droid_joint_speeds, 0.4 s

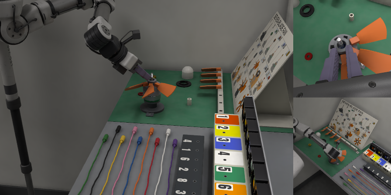R joints -51 103 95 134 -56 -100 59, 702 5 952, 57 43 -70, 62 -79 2, 14. Torso joints 627. Base. Camera 909 -1206 1437, -15 90 -42, 99 16 -1

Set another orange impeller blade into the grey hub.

[-0.30, 0.06, -0.14, -0.24, 0.11, 0.51, 0.72, 0.81, -0.002, 0.000, 0.000, 0.000]
